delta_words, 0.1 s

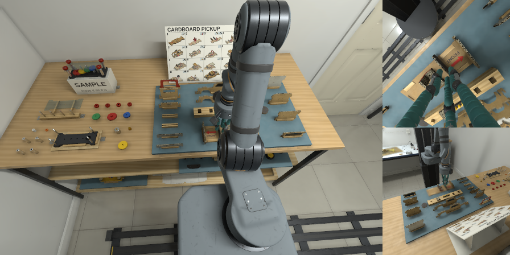R 138 704 455, -1 100 1, -100 -1 -6, 20. Base. Camera 775, 0 84 54, 100 0 0

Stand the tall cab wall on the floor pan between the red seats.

R left 15 up 15 away 14 ccw 5 open 8
